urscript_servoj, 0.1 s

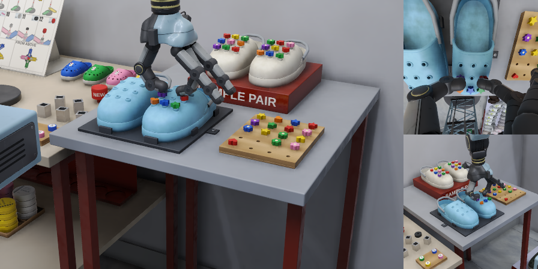R joints -16 37 -32 113 26 36 64, 652 -114 932, 0 -6 -100, -10 -99 6, 21, tips 0 -22 154, 30 125 156, 0 22 159, -30 125 156. Torso joints 531. Camera -504 -618 1386, 86 32 -40, 36 -93 1
servoj([-0.2727, 0.6496, -0.5515, 1.9734, 0.4529, 0.6319, 1.1198])
rq_move(220)
set_thumb([0.000, -0.022, 0.154])
set_index([0.030, 0.125, 0.156])
set_middle([0.000, 0.022, 0.159])
set_ring([-0.030, 0.125, 0.156])
set_torso([0.531])

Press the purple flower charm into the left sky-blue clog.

servoj([-0.2912, 0.6455, -0.5664, 1.9738, 0.4378, 0.6407, 1.1372])
rq_move(204)
set_thumb([0.000, -0.031, 0.163])
set_middle([0.000, 0.023, 0.161])
set_ring([-0.030, 0.126, 0.156])
